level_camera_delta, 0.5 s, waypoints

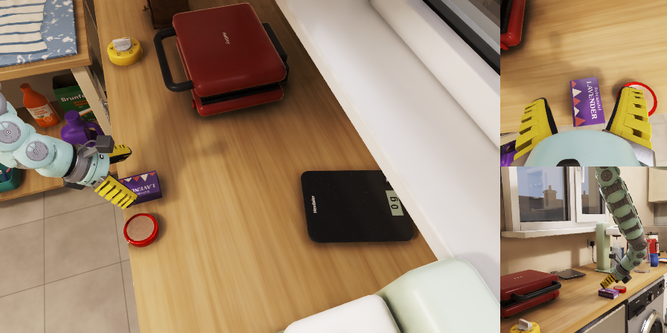R -226 600 357, 64 74 20, 30 0 -95, 80. Camera 667, 3 84 54, 100 -3 0

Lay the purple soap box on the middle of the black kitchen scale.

R504530502500500501469
